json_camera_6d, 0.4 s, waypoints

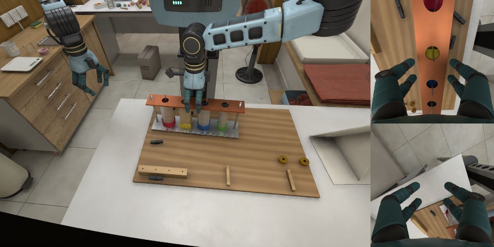R -326 -137 677, 4 64 77, 55 -66 52, 45, tips 19 -31 131, 19 31 131, -19 30 131, -19 -30 131. L 33 -79 661, 4 65 76, 15 -75 64, 65, tips 18 41 131, 19 -41 131, -19 -41 131, -19 41 131. Base. Camera 608, -4 -65 -76
{"right": {"position": [-0.326, -0.137, 0.677], "rotation": [-0.837, -0.399, 0.375, 0.546, -0.657, 0.519], "gripper": 0.045, "thumb": [0.019, -0.031, 0.131], "index": [0.019, 0.031, 0.131], "middle": [-0.019, 0.030, 0.131], "ring": [-0.019, -0.030, 0.131]}, "left": {"position": [0.033, -0.079, 0.661], "rotation": [-0.988, -0.091, 0.128, 0.153, -0.753, 0.640], "gripper": 0.065, "thumb": [0.018, 0.041, 0.131], "index": [0.019, -0.041, 0.131], "middle": [-0.019, -0.041, 0.131], "ring": [-0.019, 0.041, 0.131]}, "base": [0.000, 0.000, 0.000]}

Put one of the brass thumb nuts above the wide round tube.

{"right": {"position": [-0.326, -0.137, 0.677], "rotation": [-0.837, -0.399, 0.375, 0.546, -0.657, 0.519], "gripper": 0.045, "thumb": [0.019, -0.031, 0.131], "index": [0.019, 0.030, 0.131], "middle": [-0.019, 0.031, 0.131], "ring": [-0.019, -0.031, 0.131]}, "left": {"position": [0.065, -0.103, 0.603], "rotation": [-0.998, 0.068, -0.007, -0.056, -0.755, 0.654], "gripper": 0.035, "thumb": [0.018, 0.023, 0.131], "index": [0.019, -0.025, 0.131], "middle": [-0.019, -0.025, 0.131], "ring": [-0.019, 0.024, 0.131]}, "base": [0.000, 0.000, 0.000]}
